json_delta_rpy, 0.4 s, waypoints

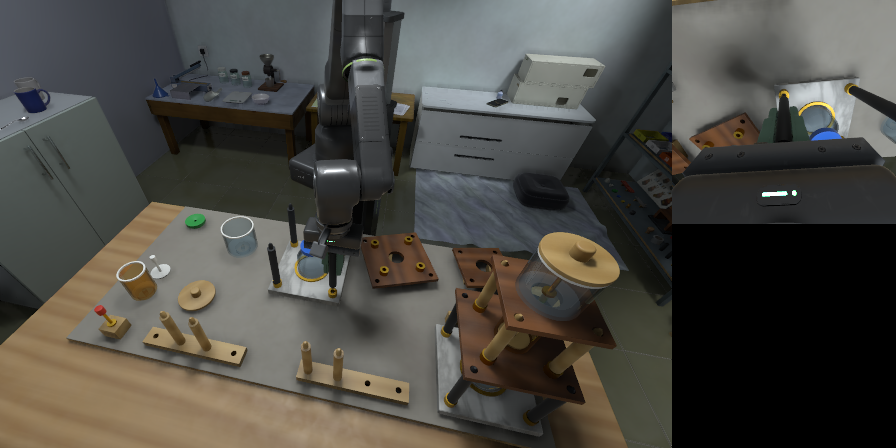R 479 278 130, 0 0 -100, 39 -92 0, 17. Base. Camera 837 521 655, -62 -41 -67, -57 82 2

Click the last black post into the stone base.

{"arm": {"position": {"x": 0.2, "y": 0.4, "z": -8.8}, "rotation": {"roll": 0.1, "pitch": -0.1, "yaw": 0.0}, "grip": 0.00}, "base": {"forward": -0.1, "left": 0.1, "turn_left": 0.0}}
